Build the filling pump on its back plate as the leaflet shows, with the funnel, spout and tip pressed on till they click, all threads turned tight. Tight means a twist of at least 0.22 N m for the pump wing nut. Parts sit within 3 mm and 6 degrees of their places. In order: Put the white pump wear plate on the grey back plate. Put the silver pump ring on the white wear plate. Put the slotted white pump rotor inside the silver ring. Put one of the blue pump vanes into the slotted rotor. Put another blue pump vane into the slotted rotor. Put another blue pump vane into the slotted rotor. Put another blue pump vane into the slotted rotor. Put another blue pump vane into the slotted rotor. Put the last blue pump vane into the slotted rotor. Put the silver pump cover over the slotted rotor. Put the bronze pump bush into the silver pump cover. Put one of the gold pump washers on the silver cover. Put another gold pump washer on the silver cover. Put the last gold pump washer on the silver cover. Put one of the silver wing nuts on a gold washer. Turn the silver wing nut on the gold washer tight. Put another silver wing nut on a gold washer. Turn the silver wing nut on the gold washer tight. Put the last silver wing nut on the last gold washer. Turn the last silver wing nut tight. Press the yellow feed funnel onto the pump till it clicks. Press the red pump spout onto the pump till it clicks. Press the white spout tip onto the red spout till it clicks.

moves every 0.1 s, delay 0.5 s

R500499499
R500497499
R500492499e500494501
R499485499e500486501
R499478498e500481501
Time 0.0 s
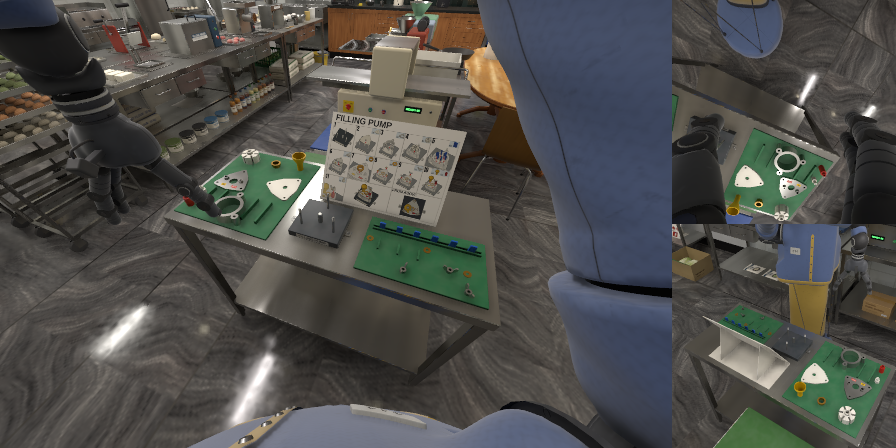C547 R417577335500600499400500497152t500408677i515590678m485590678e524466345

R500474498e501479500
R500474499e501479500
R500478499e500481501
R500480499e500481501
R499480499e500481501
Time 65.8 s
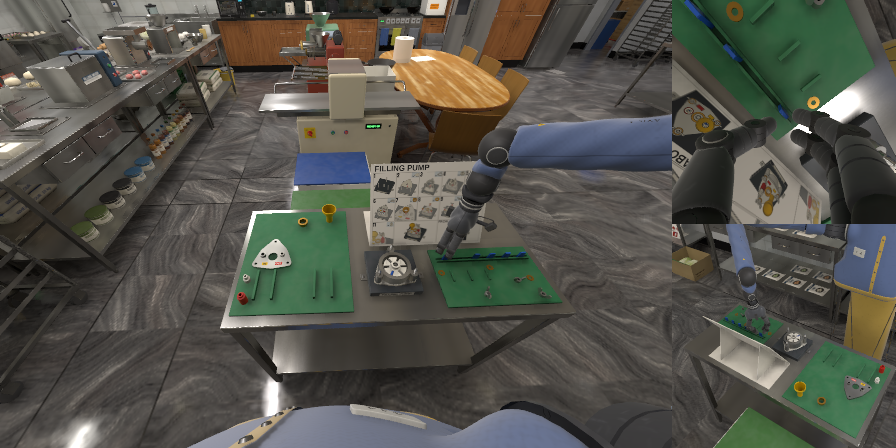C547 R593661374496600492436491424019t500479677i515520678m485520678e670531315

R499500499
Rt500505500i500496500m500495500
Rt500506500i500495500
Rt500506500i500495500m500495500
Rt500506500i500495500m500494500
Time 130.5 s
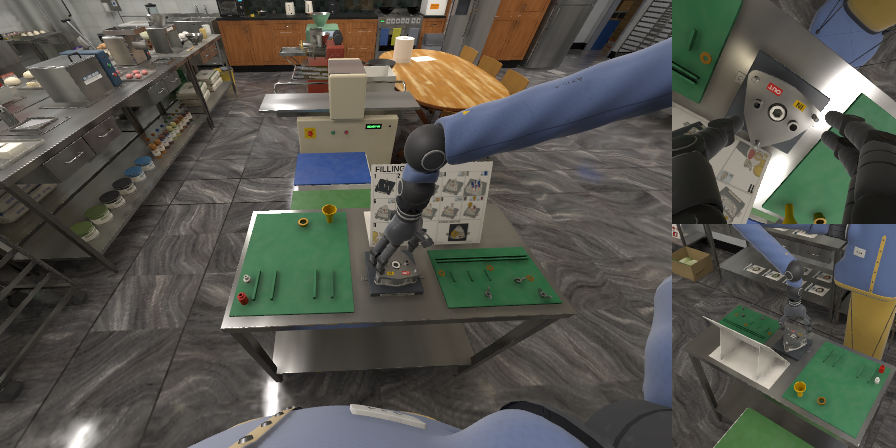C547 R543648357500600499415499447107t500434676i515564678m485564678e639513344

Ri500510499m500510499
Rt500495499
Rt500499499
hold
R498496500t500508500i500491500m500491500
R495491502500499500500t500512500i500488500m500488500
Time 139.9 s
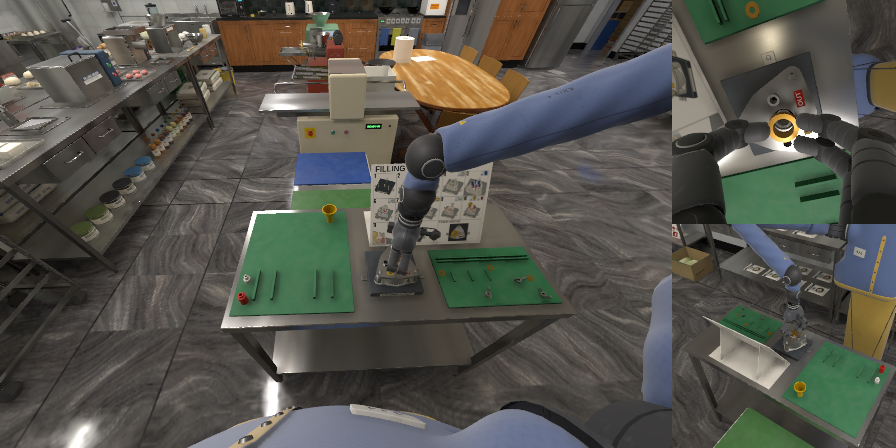C547 R546653357500600500469500405028t500472659i515523661m485523660e639515344

R499501498e507507498
R499503498e508515499
R499504499e509517499
R499503499e507515499
R499502499e505512499
R498502499e504507499
Re503504499
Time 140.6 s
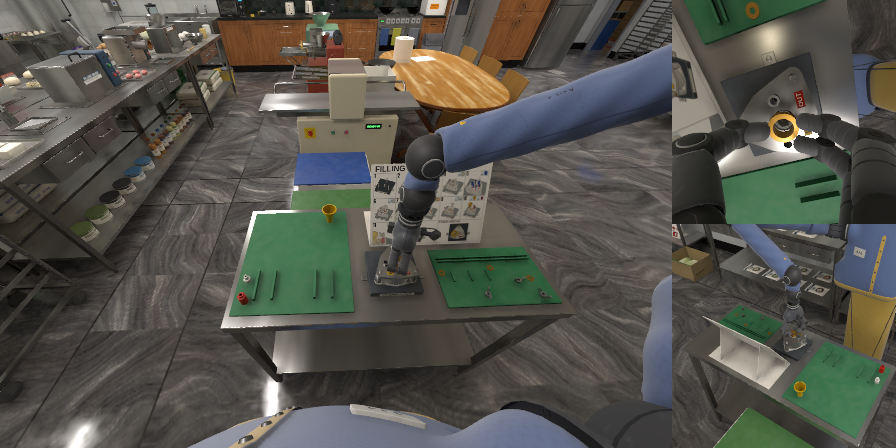C547 R546654357500600500469500405028t500472659i515523661m485523660e639516344

hold
hold
hold
hold
R499503499t500515493i500488494m500488494
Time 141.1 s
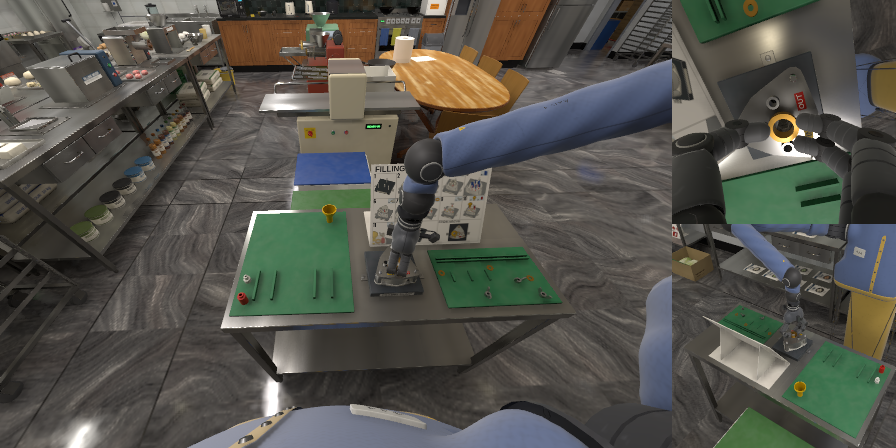C547 R546656357500600500469500405028t500472659i515523661m485523660e641522345

R499506499i500487494m500487494
R499507499t500516492
R499508499i500487494m500487494
hold
R500505499
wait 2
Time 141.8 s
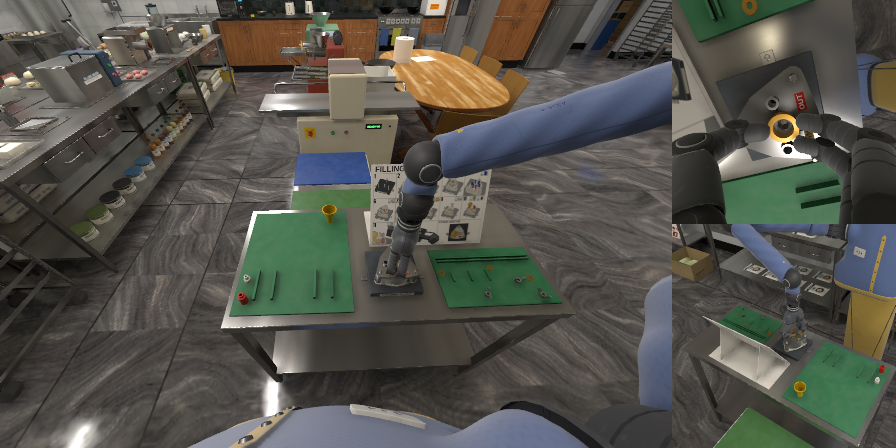C547 R546657357500600500469500405028t500472659i515523660m485523660e641523345

hold
R500501499
R500499499t500512495i500490496m500490496
Rt500504498i500496499m500496499
Rt500499500i500501500m500501500
Rt500497500i500502500m500502500
Rt500496500i500504500m500504500
Rt500496500i500505500m500505500
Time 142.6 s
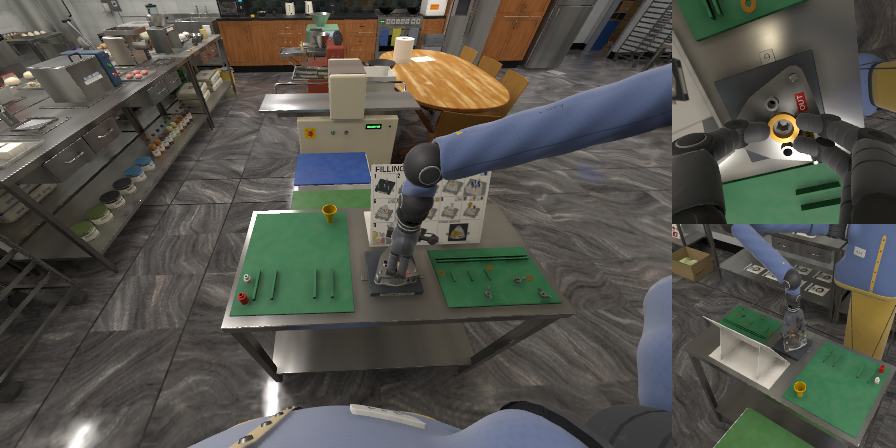C547 R546658357500600500469500405028t500472659i515523660m485523660e641524345

Rt500499500i500504500
hold
Rt500501500
hold
R499498499
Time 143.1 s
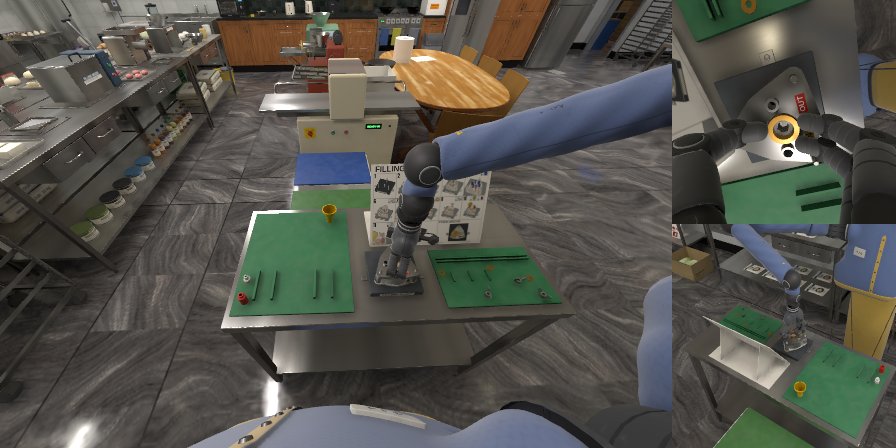C547 R546658357500600500469500405034t500469659i515525660m485525661e641524345

R499495499
R499493499
R498493498
R498494498
R499496499
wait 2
